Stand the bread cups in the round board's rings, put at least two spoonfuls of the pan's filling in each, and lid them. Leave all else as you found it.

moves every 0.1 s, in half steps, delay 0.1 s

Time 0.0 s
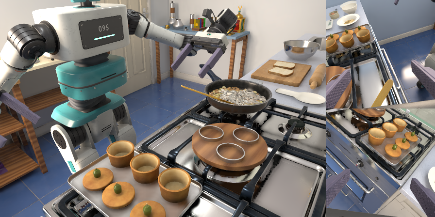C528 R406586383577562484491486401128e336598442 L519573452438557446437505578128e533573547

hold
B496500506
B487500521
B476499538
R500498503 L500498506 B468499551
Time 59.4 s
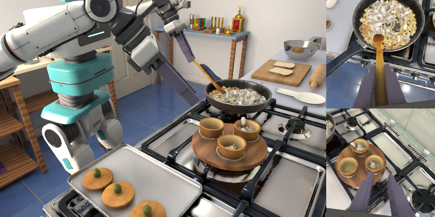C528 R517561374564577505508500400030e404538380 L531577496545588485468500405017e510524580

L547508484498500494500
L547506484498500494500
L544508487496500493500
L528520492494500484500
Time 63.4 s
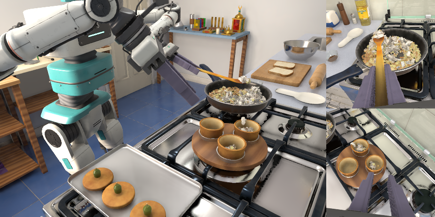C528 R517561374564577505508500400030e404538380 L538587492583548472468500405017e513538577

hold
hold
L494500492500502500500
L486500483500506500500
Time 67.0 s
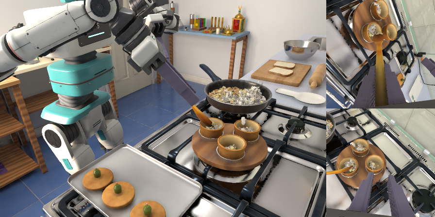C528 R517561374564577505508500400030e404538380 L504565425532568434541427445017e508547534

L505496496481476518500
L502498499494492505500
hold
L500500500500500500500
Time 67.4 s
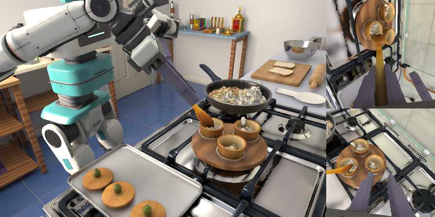C528 R517561374564577505508500400030e404538380 L505564424535563431557427462017e508549534

hold
hold
hold
hold
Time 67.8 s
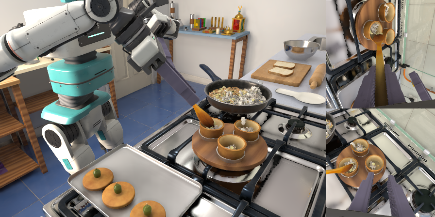C528 R517561374564577505508500400030e404538380 L505564424535564431557427462017e508549534

hold
L494502502507508489500
L490504506513518478500
L486506512518528466500e505474509
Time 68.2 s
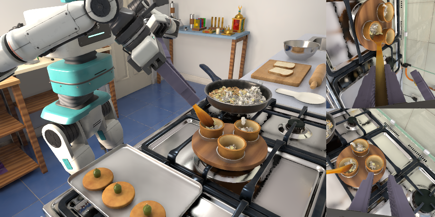C528 R517561374564577505508500400030e404538380 L503564424535564432548425455017e508548534

L487508516524536457500e507468515
L490510522528542453500e509466516
L495510531531542453500e508466522
L512502555533534462500e512462539
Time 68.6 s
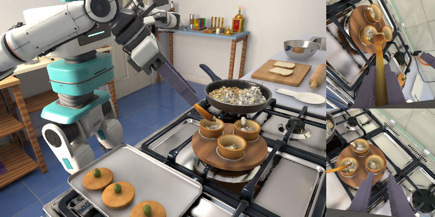C528 R517562374564577505508500400030e404538380 L501566428538565433511426434017e509543537

L527492579535526473500e513456552
L537488594538518483500e511458556
L541484599538512489500e507458555
L543486600536508490500
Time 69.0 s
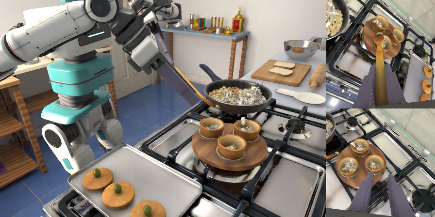C528 R517561374564577505508500400030e404538380 L508564446539574445484446417017e512534547

L541488599536508490500
L541490599538508492500
L540492597538508492500
L539494596536510490500
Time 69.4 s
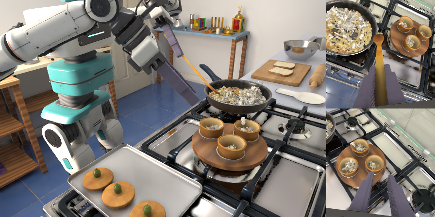C528 R517561374564577505508500400030e404538380 L518562470542584466474475407017e513526561

L537500594536508490500
L530520579530506493500
L522544557523506493500
L518560527513504497500
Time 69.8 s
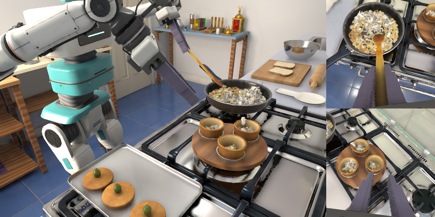C528 R517561374564577505508500400030e404538380 L524566487546587483468498405017e512526569

L518564506504500499500
L526554491
L535538486
L542520485499500498500
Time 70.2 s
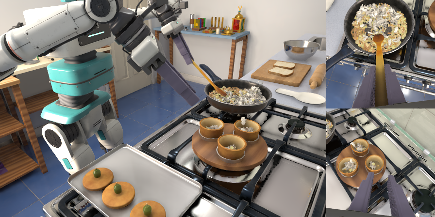C528 R517561374564577505508500400030e404538380 L530577487546587485468500405017e513531569

L547510484e500502494
L551506483499500498500e501500492
L550504481e501502489
L551506483499500498500
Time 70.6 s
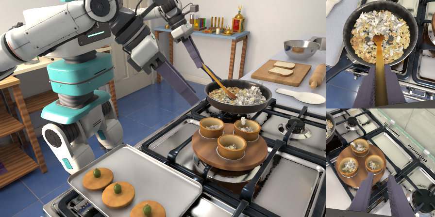C528 R517561374564577505508500400030e404538380 L541579483547587484468500405017e514532568

L550506484498500494500
L532518489496500485500
L512530495493500477500
L497540503491500471500
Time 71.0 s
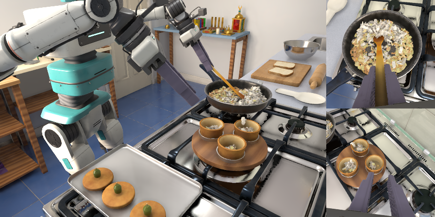C528 R517561374564577505508500400030e404538380 L548583480555581482468501405017e514535568

L488546505489500468500
L485548504487500466500
L485544504489500468500
L490528503490500469500
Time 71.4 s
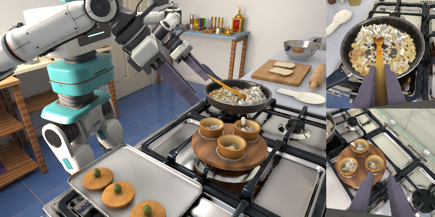C528 R517561374564577505508500400030e404538380 L545593482573563475468500405017e514544571

L493506504491500471500
L491482502493500480500
L491464502495500488500e500488497
L491458502498500494500e501480502
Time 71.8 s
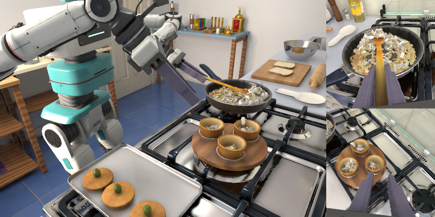C528 R517561374564577505508500400030e404538380 L543590482582550472468500405017e514546570

L494462502500500497500e501478502
L497478503
L500492500
hold
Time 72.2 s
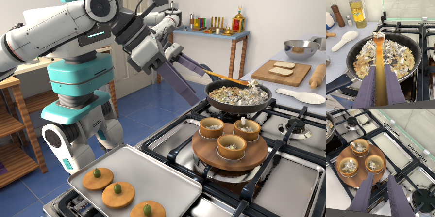C528 R517561374564577505508500400030e404538380 L542585483583549472468500405017e514543571

hold
hold
hold
L495500491499502498500
